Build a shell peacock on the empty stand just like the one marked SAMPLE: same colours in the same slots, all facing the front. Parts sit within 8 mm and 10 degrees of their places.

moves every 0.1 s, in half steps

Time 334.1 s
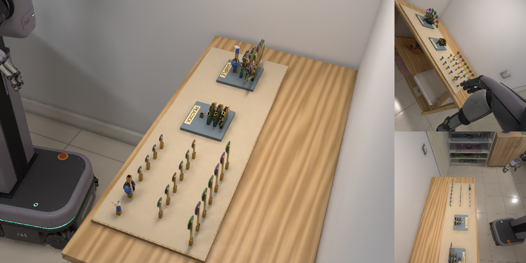C542 R390677487500600501598500482081t513490603i518589604m503590605r489590602e317684506

R502498501
B504499502
B514497506
B527493512
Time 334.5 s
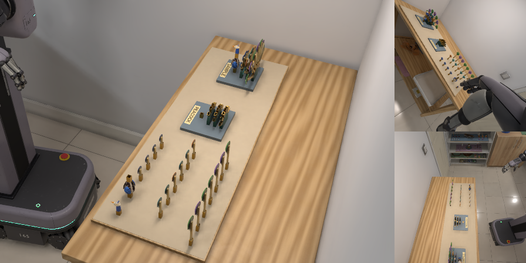C542 R394676486501600501599500483081t513490603i518589604m503590605r489590602e320684505

B540490519
B550488523
R506502501 B556487526
B559487527
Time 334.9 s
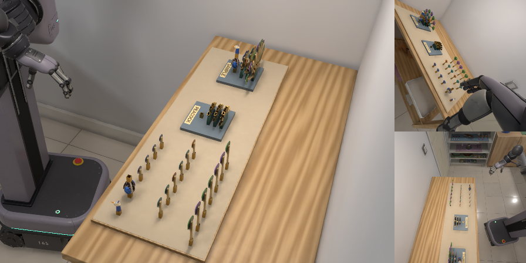C542 R426677481500600501600500490081t513490603i518589604m503590605r489590602e346684495

B558487527
B553488524
B544490521
B534492516
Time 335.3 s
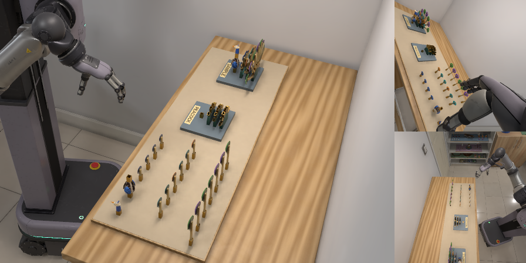C542 R456677478499600501600501497081t513490603i518589604m503590605r489590602e376684486

B521495510
B508498504
hold
hold
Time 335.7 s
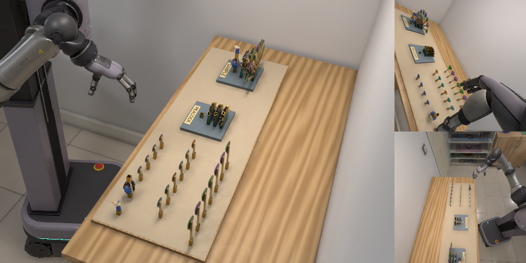C542 R459676478500600501600500498081t513490603i518589604m503590605r489590602e384684485

hold
hold
R504500502
hold
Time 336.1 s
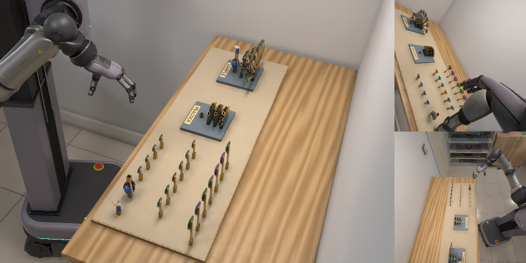C542 R459677478500600501600500498081t513490603i518589604m503590605r489590602e383684485

hold
hold
hold
E497501
E479508
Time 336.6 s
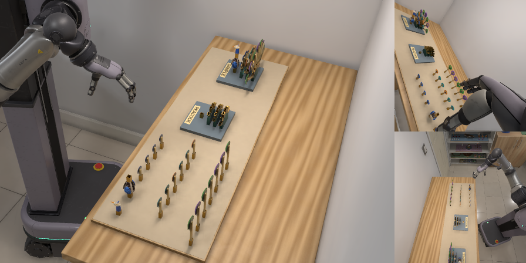C542 R459677478500600501600500498081t513490603i518589604m503590605r489590602e383684485

E450520
E420531
E405537
E410535
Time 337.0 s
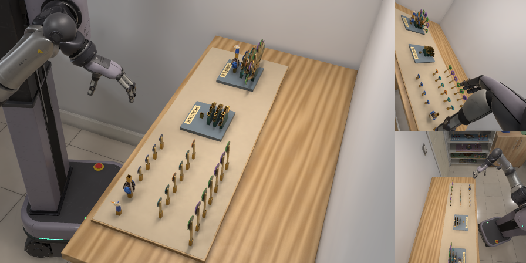C542 R459677478500600501600500498081t513490603i518589604m503590605r489590602e383684485

E436525
hold
hold
hold
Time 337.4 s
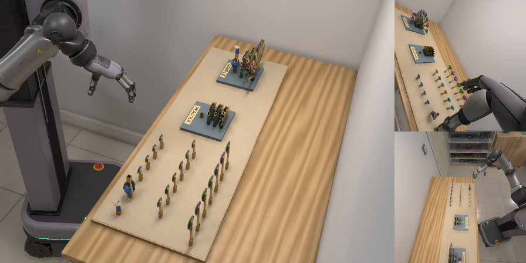C542 R459677478500600501600500498081t513490603i518589604m503590605r489590602e383684485

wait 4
Rm500498500
Ri498500500m500483498r500489501
Ri496500500m500460486r500467495
Ri496500500m501453466r501449473
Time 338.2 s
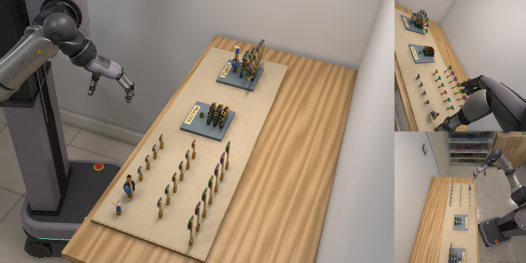C542 R459677478500600501600500498077t513490603i516589604m503570602r489576603e383684485

Ri497500500m502467462r502457459
Rm502487472r502479460
Rm501497488
Rm500499496r500500492
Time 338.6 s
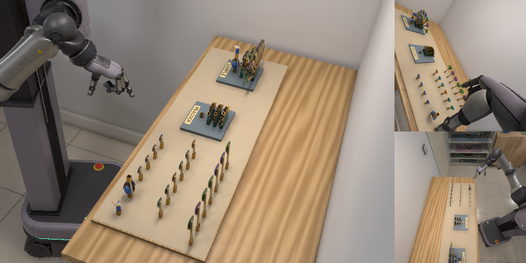C542 R459677478500600501600500498061t513489603i513589604m505537564r492534558e383684485

Rt500501500i500499500r500500498
R506510506t500510501i500491501
R512524511500502500500t500513501i500486501
R522548519502508499500t500514501i500485501
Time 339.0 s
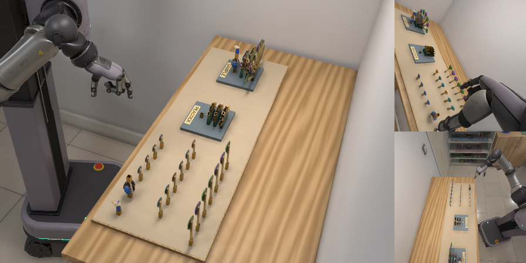C542 R460678479500600501600500498052t513495604i513583605m505536563r492534556e383684485

R532570527503514501500t500513500i500487500
R541590533504518499500t500513500i500487500
R546602537506520498500t500513500i500488500
R548608540506522498500t500511500i500488500
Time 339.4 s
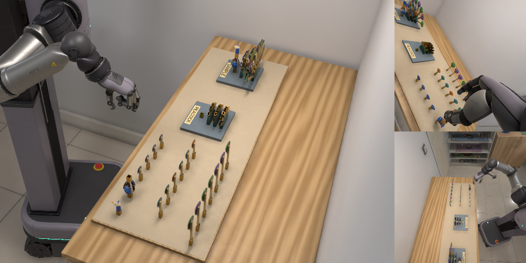C542 R467694484500600503599500488024t513513605i513563605m505536563r492534556e379686487

R548612540506524498500t500508500i500495500
R548612540506524498500i500495500
R548614540505524497500t500503500
R548612540505524497500t500501500i500498500
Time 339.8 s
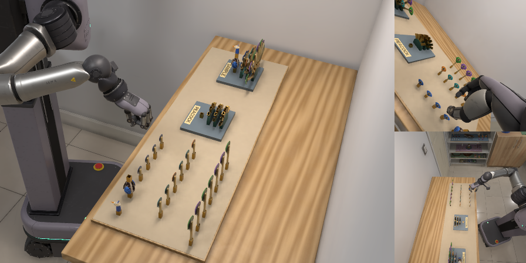C542 R475714491501600507596501473013t513521605i513556605m505536563r492534556e379685487

R547612538505524497500t501510497i501490497m500500499r500500498
R541604533504518499500t500502500i500498500m501500500r500500499
R535594527503512498500t500508498i500493498m500500499r500500499
R522576519502508499500t499497501i499505501
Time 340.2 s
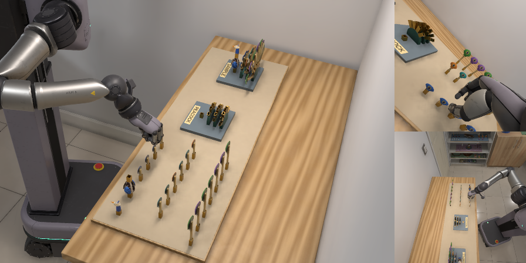C542 R482732496503600509592501462005t513526604i514551605m505536562r492534555e387684483

R511560512i499504501m499500500r500500501
R503538505m500500501
hold
R501504502
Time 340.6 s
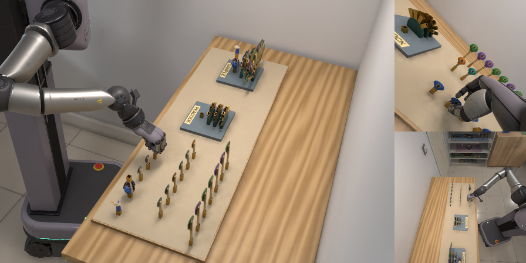C542 R484742498504599510591501459009t513524604i513554605m505536562r492534555e390683482

hold
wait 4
R502498503
hold
hold
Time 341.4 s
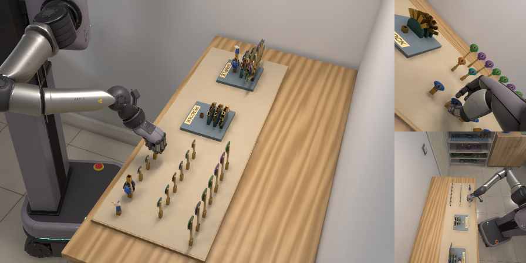C542 R485742498504599510591501459009t512524604i513555606m505536563r492534556e390683482

hold
R497494502
R493492500
R493492500
hold
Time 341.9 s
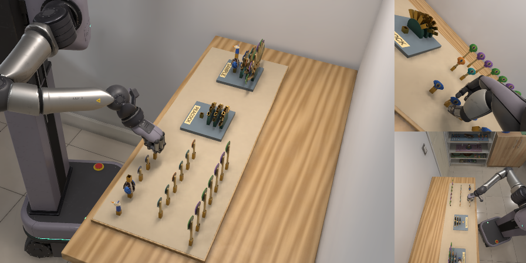C542 R484741498504599510591501459009t512524604i513555606m505536563r492534556e389684483

hold
hold
Rt500504500i500495500
Rt500505500
Rt500505500i501494500
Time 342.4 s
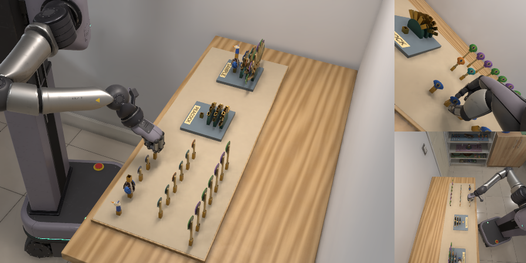C542 R483741498504599510591501459005t513526604i513552606m505536563r492534556e389684483

Rt500504500i501494500
Rt500504500i501494500
Rt500504500i501494499
Rt500503499
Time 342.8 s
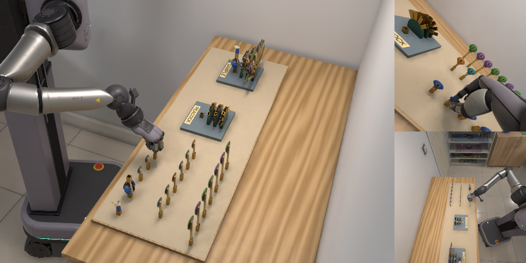C542 R483741498504599510591501459000t513529605i514547606m505536563r492534556e389684483

Rt501507498i501492497m500500498r500500498
Rt501511496i502488495m500500497
Rr500500497
R499496503t501512496i502487496m500500497
R499484503m500500497r500500498
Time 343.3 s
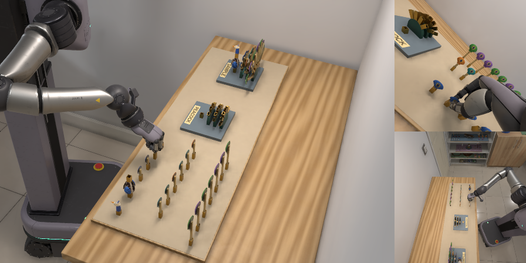C542 R483741498504599510591501459000t513530604i514546606m505536559r492534553e389684483

R502466503i502487495r500500498
R506444508498500501500m500500497r500500498
R513430516494500502500
R532432541487500506500m500500497r500500498
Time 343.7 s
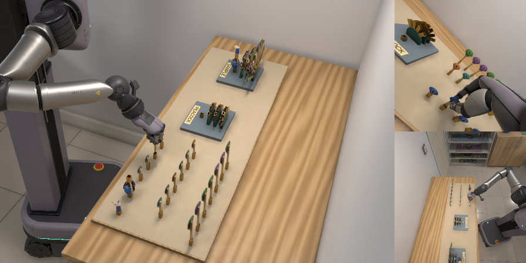C542 R484734498504600509591500459000t512530604i514546606m505537556r492534551e389683483

R553442565479500509500
R572456586473500511500
R581468595469500511500t502512496m500501499r500501498
R581478600467500512500
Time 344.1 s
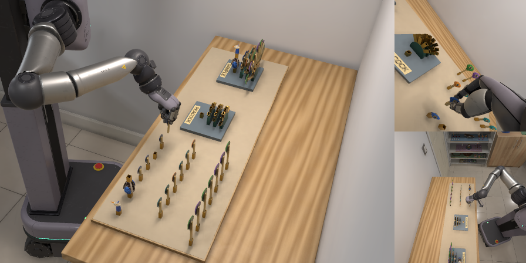C542 R495724512497600494591500459000t512530604i514546606m505537554r492534549e414676479

R582484601467500512500
R581490603469500511500
R582494601469500511500m500500499r500501499
R581498603469500511500e652472608
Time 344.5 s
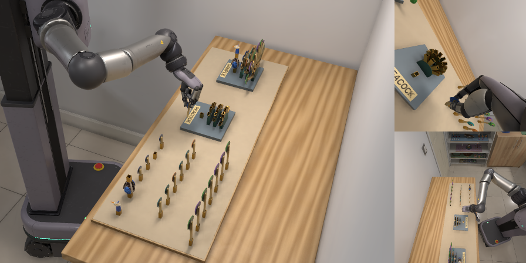C542 R510722529489596474591499459000t512530604i514546606m505538553r492535547e448666490

R581500603469500511500e634484622
R578502602470498513500e616496630
R576504599472498512500
R566506588477498508500
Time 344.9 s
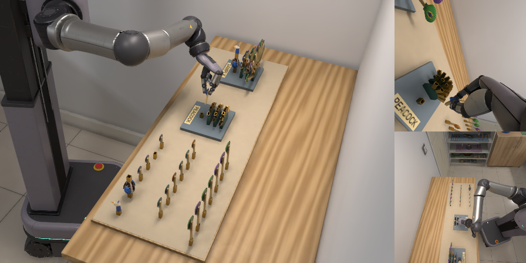C542 R525722546482588456591499459000t512530604i514546606m505538553r492536547e470664513

R555510571483500504500
R537514548491500501500
R522520526
hold
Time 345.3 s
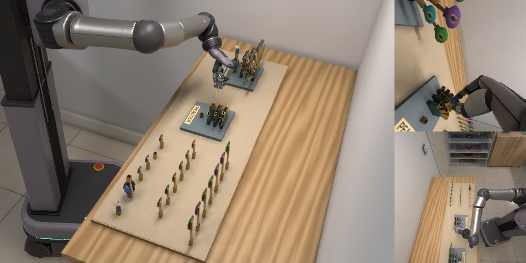C542 R532724556479584450591498459000t512530604i514546606m505538553r492536547e477666528

R502508503500498500500
hold
hold
hold
hold
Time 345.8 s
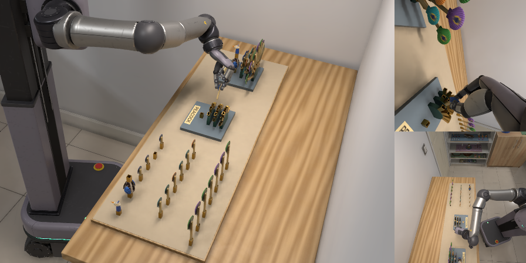C542 R533726556480584449592498460000t512530604i514546606m505538553r492536547e478667529

hold
hold
R496496501
Rt503512496i502488496
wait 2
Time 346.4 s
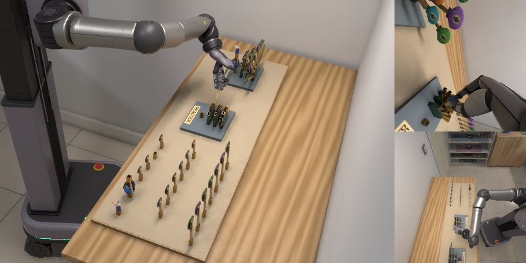C542 R533725556480584449592498460000t513530604i515546606m505537552r492536547e477666528

hold
Ri501488495r500499502
hold
Rt502513496
Rr500499501
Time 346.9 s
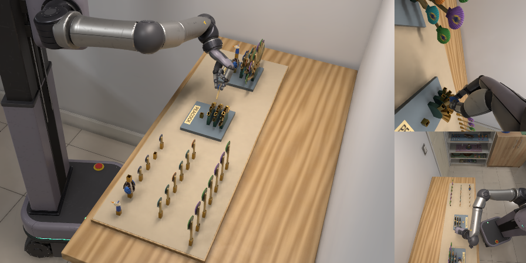C542 R533725556480584450591498460000t513530605i515546606m505537552r492535548e477666528

Rr500499501
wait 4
R496500501
R493502497
R492504496
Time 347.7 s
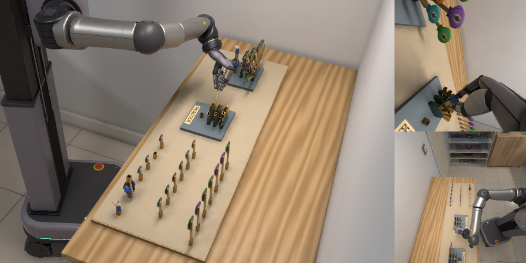C542 R532726556480584449592498460000t514531605i515546606m505537552r492534549e477666528

R494506494
R493510493
R493512490
R492516488
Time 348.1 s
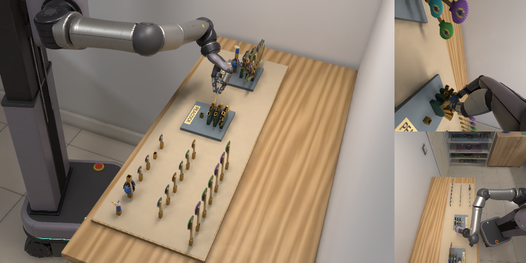C542 R532728554480584449591498460000t514531605i515546606m505537552r492534549e477667527

R492518488
R493518490e497514488
R494514492
R496508493
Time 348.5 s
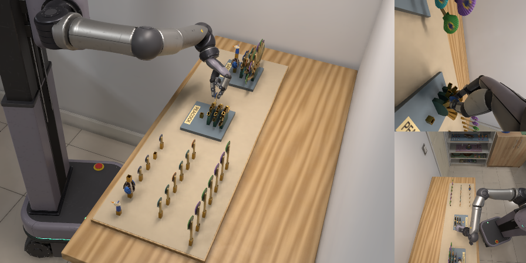C542 R531731552480584449592498460000t514531605i515546606m505537552r492534549e476669525

hold
hold
hold
Rt501506498i501494498
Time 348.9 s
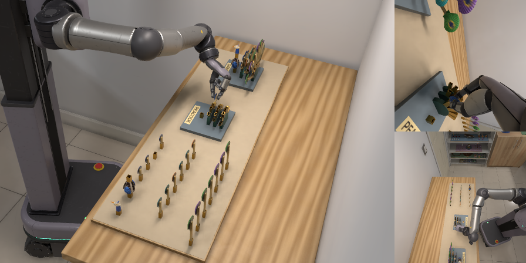C542 R530731551480584449592498460000t514531605i515546606m505537552r492534549e476669524

R498500501t500499500i500499500
Rt500498500i500501500
Rt500497500i499502500
R498498501t500497500i500504500
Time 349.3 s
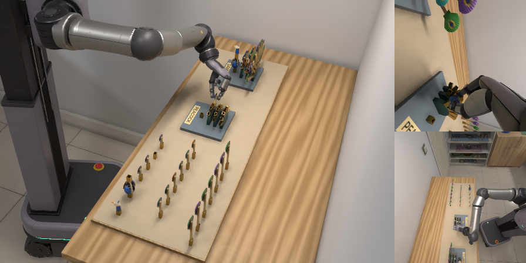C542 R530732551480584449592498460002t513528605i515548606m505537552r492534549e476669524

R499494506t500493500i499509499m500499502r500500502
R501482512t500496500i499507499m500500505r500500504
R504472517i498504499m500500505r500500504
R494466506502500499500m500500505r500500504
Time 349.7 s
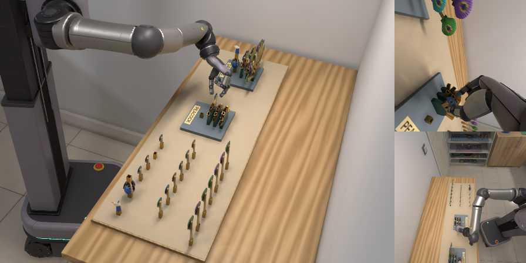C542 R531729553480584450592498460010t513523605i513555605m505537557r492534553e477668525

R478466486505500497500m500500502
R456472455511500495500t499500500m500500502
R441482429517500493500m500500502e443488396
R428490411522500493500e419498376
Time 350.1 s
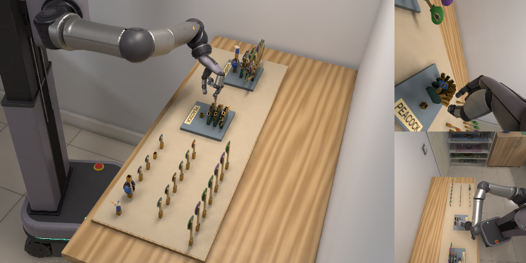C542 R523725544483588456592498460010t512523605i513555605m505537560r492534555e471665514

R423494402525500491500m500500502e400510372
R419498400525500491500m500500502
R420500402527500489500
R420504402527500489500
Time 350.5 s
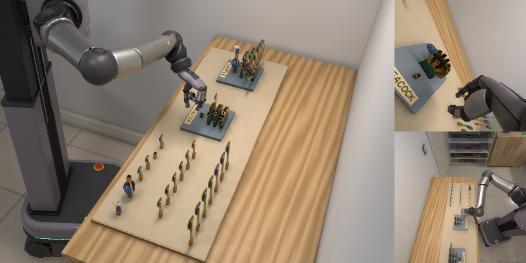C542 R509725526489595471592499460010t512523605i513555605m505537562r492534555e450667491

R422506401527500489500
R422510401525500491500
R422512401525502491500
R422514401525502491500
